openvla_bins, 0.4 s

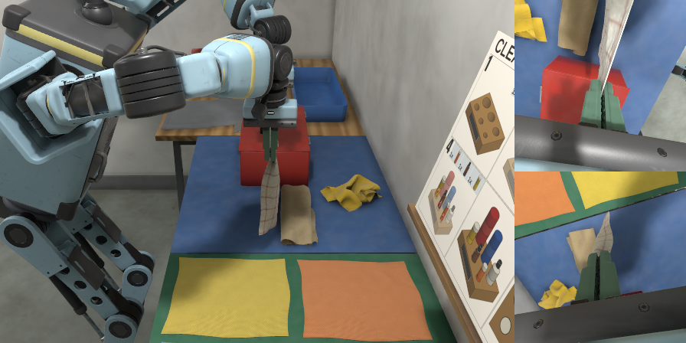R 29 -37 1120, 1 88 47, -100 -2 5, 2. L 35 -156 1332, -1 87 49, -100 -1 0, 2. Base. Camera 769, 0 -87 -48

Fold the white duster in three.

128 130 128 128 106 117 0 128 130 129 128 128 128 0 128 128 128
